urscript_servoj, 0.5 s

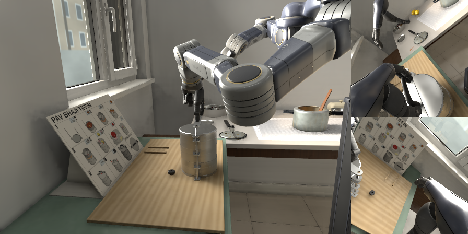R joints 76 101 -101 131 56 -56 69, 402 -236 249, 0 0 -100, 100 1 0, 96, tips 15 -34 108, 21 128 109, 4 128 110, -12 129 106, -30 123 86. L joints 32 67 -78 95 86 -72 -33, 431 3 220, 1 0 -100, 0 100 0, 64, tips 15 -8 124, 24 -85 125, 6 -91 125, -10 -42 56, -22 -42 51. Torso joints 634. Base. Camera 354 830 429, 18 -95 -25, -98 -18 -5
servoj([1.3191, 1.7698, -1.7548, 2.2946, 0.9724, -0.9829, 1.2109]) # right
rq_move(0) # right
set_thumb([0.015, -0.034, 0.108]) # right
set_index([0.021, 0.128, 0.109]) # right
set_middle([0.004, 0.128, 0.110]) # right
set_ring([-0.012, 0.129, 0.106]) # right
set_little([-0.030, 0.123, 0.086]) # right
servoj([0.5570, 1.1653, -1.3539, 1.6571, 1.5089, -1.2525, -0.5775]) # left
rq_move(84) # left
set_thumb([0.015, -0.008, 0.124]) # left
set_index([0.024, -0.085, 0.125]) # left
set_middle([0.006, -0.091, 0.125]) # left
set_ring([-0.010, -0.042, 0.056]) # left
set_little([-0.022, -0.042, 0.051]) # left
set_torso([0.634])
set_base([0.000, 0.000, 0.0000])

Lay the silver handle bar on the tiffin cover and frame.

set_thumb([0.015, -0.034, 0.109]) # right
servoj([0.5610, 1.1481, -1.3544, 1.6400, 1.5189, -1.2481, -0.6226]) # left
rq_move(122) # left
set_thumb([0.016, -0.020, 0.124]) # left
set_index([0.023, -0.082, 0.125]) # left
set_middle([0.007, -0.082, 0.125]) # left
set_ring([-0.010, -0.042, 0.057]) # left
set_little([-0.021, -0.042, 0.051]) # left
set_base([0.000, 0.000, -0.0001])
